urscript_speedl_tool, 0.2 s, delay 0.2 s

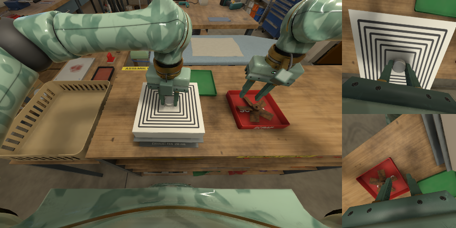R 271 290 267, 0 100 0, -96 0 28, 40. L -6 302 248, 0 100 0, 99 0 -14, 33. Base. Camera 445, 0 84 55, 100 0 0

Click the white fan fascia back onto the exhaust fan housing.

speedl(in_tool([0.000, 0.000, 0.000, 0.00, 0.00, 0.00]), a=5) # right
rq_move(162) # right
speedl(in_tool([-0.002, -0.004, 0.034, 0.00, 0.00, 0.00]), a=5) # left
rq_move(203) # left
set_base([0.000, 0.000, 0.00])
